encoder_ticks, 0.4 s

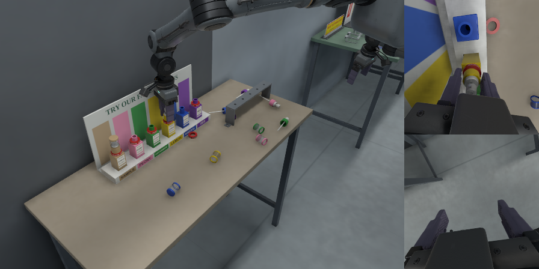R joints -29 10 -7 129 -5 -89 1, 299 -238 933, 19 -6 -98, 25 -96 11, 94. L joints 58 82 -92 75 -56 4 5, 337 648 935, 0 0 -100, -98 -17 0, 37. Torso joints 577. Base. Camera -647 919 1611, 73 -31 -60, -39 -92 0
1721,2166,1969,3516,1994,1036,2060,94,2708,2975,1001,2897,1407,2092,2100,37,577,0,0,2048

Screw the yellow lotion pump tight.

1722,2166,1969,3514,1994,1036,2060,94,2723,2974,983,2895,1409,2096,2624,37,578,0,0,2048
